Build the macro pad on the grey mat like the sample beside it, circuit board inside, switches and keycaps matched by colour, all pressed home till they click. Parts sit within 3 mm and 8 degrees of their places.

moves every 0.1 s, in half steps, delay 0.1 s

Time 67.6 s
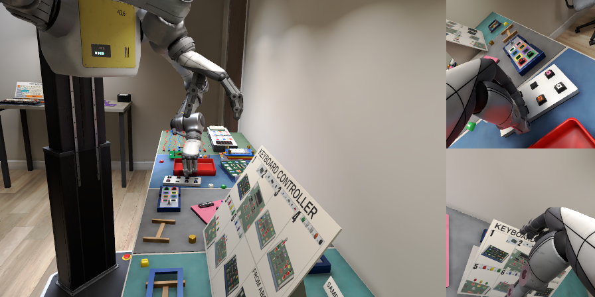C516 R494528434506600499599494486104t509490633i525612635m507613635r489613631e399455387 L468611535501600494497506600000t518457622i519440624m507453579r489456571e463528642

L498498501t500496498i501506498m500500496r500500497
L498496501t500496498i501505498r500500497
L498494501t500495498m500500497r500500497
L498488501t500495498m500500497r500500497
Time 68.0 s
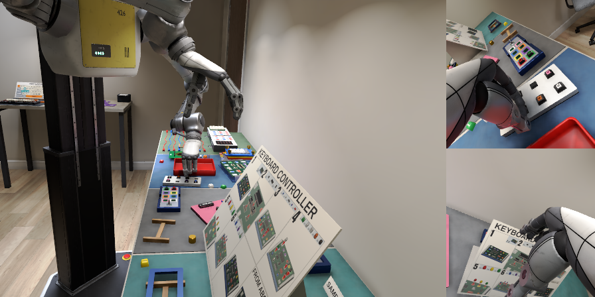C516 R494528434506600499599494486104t509490633i525612635m507613635r489613631e399455387 L468611535501600494497506600000t519456622i520442623m507452576r489456568e463528643

L498484501t500495498m500500497r500500497
L500476500t500495498m500500497r500499497
L499468496500504500500m500500497r500499497
L495460479500520500500
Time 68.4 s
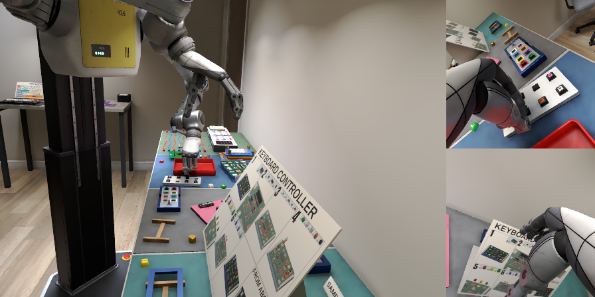C516 R494528434506600499599494486104t509490633i525612635m507613635r489613631e399455387 L468608535501600494497506600000t519456622i520442624m507452573r489456565e464527643

L491456461498538501500m500500497r500499498
L490464444498558501500
L486476435499572503500
L487486430499576503500
